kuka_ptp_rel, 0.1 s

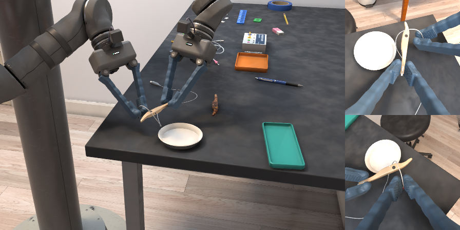R joints 12 17 -55 126 31 -138 126, 424 -102 47, 61 -23 -76, -42 -91 -6, 2. L joints 60 30 -82 94 110 -66 149, 472 -37 54, -13 -61 -78, -98 21 0, 6. Camera 870 -792 487, -40 78 -48, 89 46 0

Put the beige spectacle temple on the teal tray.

R: PTP_REL {A1 -0.06, A2 -0.43, A3 3.30, A4 1.28, A5 5.76, A6 -1.50, A7 -2.90}
R: GRIP(0.0)
L: PTP_REL {A1 -0.04, A2 -0.01, A3 0.02, A4 -0.12, A5 0.04, A6 -0.01, A7 -0.13}
L: GRIP(0.1)
